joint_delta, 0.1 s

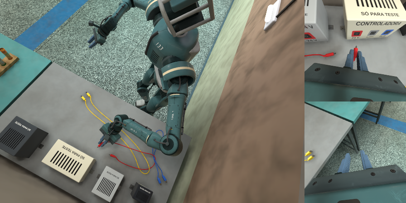R joints 41 58 -57 127 30 -71 -122, 479 -216 145, 67 7 -74, 11 -99 0, 31. L joints 79 76 -113 117 21 -64 -75, 449 431 77, 57 39 -73, 57 -82 1, 11. Torso joints 489. Base. Camera 364 585 1091, -23 -34 -91, -97 16 18

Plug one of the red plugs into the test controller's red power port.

L495404534436579383585489 B500500500
